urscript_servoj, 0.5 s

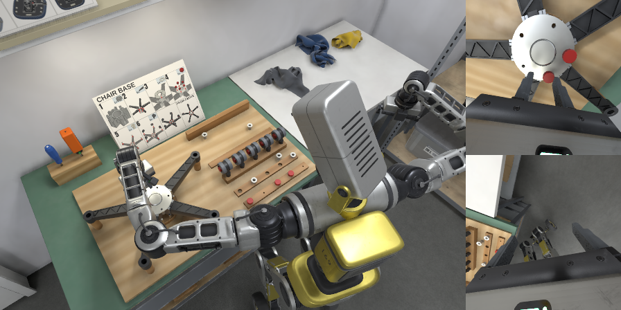R joints 134 89 -109 122 -75 111 -110, 300 -380 257, 0 0 -100, -57 -82 0, 110. L joints 70 81 -68 80 87 -92 -156, 399 546 134, 0 0 -100, -44 90 0, 39. Torso joints 374. Base. Camera -231 401 1124, 55 -18 -81, -31 -95 -1
servoj([2.3389, 1.5563, -1.8997, 2.1293, -1.3159, 1.9339, -1.9117]) # right
rq_move(0) # right
servoj([1.2262, 1.4222, -1.1853, 1.3926, 1.5118, -1.6020, -2.7228]) # left
rq_move(165) # left
set_torso([0.374])
set_base([0.000, 0.000, 0.0000])

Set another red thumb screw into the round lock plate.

servoj([1.2198, 1.3644, -1.1365, 1.7635, 1.5202, -1.6675, -1.8646]) # left
set_base([0.000, 0.000, -0.0001])
